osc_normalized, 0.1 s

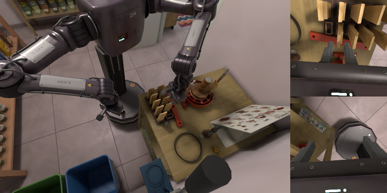R 335 -274 877, 0 0 -100, -89 -45 0, 110. L 508 16 944, 0 0 -100, -93 36 0, 24. Base. Camera 636 -368 1618, -32 36 -87, 67 74 6

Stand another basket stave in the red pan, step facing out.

[0.000, 0.000, 0.000, 0.000, 0.000, 0.000, -1.00, -0.002, 0.001, -0.005, 0.000, 0.000, 0.000, 0.56, 0.000, 0.000, 0.000]
